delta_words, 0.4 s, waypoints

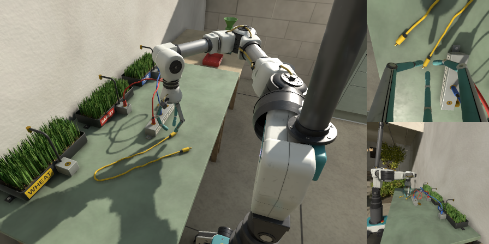R -38 621 699, 0 100 -1, -68 0 73, 31, tips 0 -22 200, 19 11 200, -19 10 200. Base. Camera 666, 1 65 76, 100 -2 0

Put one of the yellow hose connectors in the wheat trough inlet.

R left 1 down 10 close 1t500500500i501500500m500500500 B500500500
